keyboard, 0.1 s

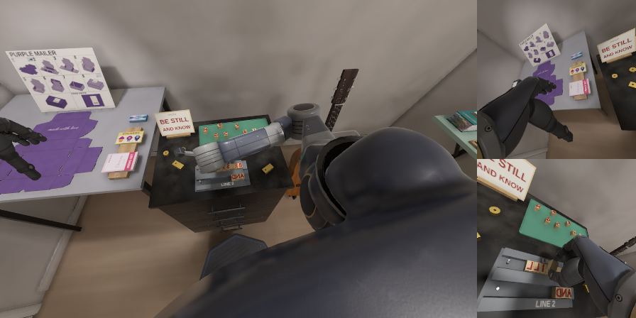R -72 546 339, 0 100 1, 16 -1 99, 10, tips 15 30 124, 16 65 125, 7 44 66, -10 41 60, -22 41 54. L -470 306 207, 0 100 0, 51 0 -86, 96, tips 15 12 123, 21 -106 124, 4 -106 125, -13 -107 122, -28 -104 102. Base. Head -31 57. Camera 1447, 0 84 54, 100 0 0

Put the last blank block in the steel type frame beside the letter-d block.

R> d9 f3 s14 q5 x10
